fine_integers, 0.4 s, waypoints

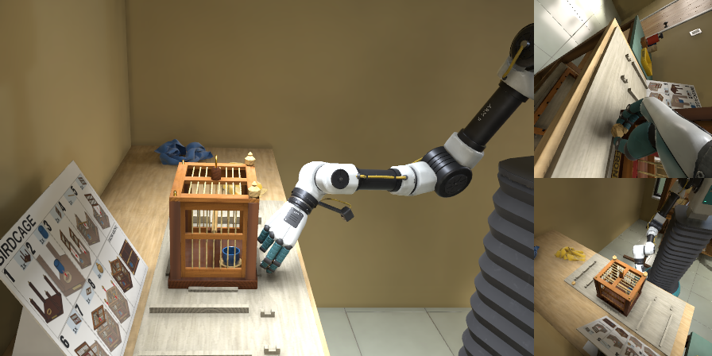R 536 -347 48, 37 -30 -88, 62 78 0, 16, tips 15 32 124, 24 66 125, 6 61 125, -10 40 60, -21 40 55. Base. Camera 981 561 621, -40 -85 -34, -91 41 5
53568,-34687,4830,8788,25169,-2231,1630,1499,3211,12381,2417,6579,12531,604,6103,12463,-969,3993,6014,-2081,4002,5453,0,0,0

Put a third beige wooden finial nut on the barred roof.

53583,-34687,5426,8783,25167,-2245,270,1519,3368,12398,2317,6278,12431,664,5979,12442,-961,4201,5875,-2110,4085,5280,-14,-9,3
